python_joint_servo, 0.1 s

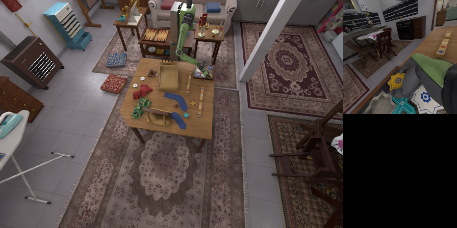R joints -15 39 87 -24 107, 473 -440 43, 63 32 -71, 44 -90 0, 36, tips 17 12 124, 15 81 126, 6 45 62, -11 43 56. Torso joints 752. Base. Camera 388 -1922 1482, -15 47 -87, 96 27 -3
arm.servo_j([-0.258, 0.682, 1.512, -0.412, 1.866])
arm.gripper.move(0.036)
arm.move_thumb(0.017, 0.012, 0.124)
arm.move_index(0.015, 0.081, 0.126)
arm.move_middle(0.006, 0.045, 0.062)
arm.move_ring(-0.011, 0.043, 0.056)
torso.move(0.752)
base.move(0.000, 0.000, 0.000)

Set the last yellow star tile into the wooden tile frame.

arm.servo_j([-0.267, 0.714, 1.572, -0.475, 1.908])
arm.gripper.move(0.044)
arm.move_thumb(0.016, 0.006, 0.124)
arm.move_index(0.016, 0.087, 0.125)
arm.move_middle(0.006, 0.044, 0.068)
arm.move_ring(-0.011, 0.041, 0.060)
base.move(0.000, 0.000, 0.001)
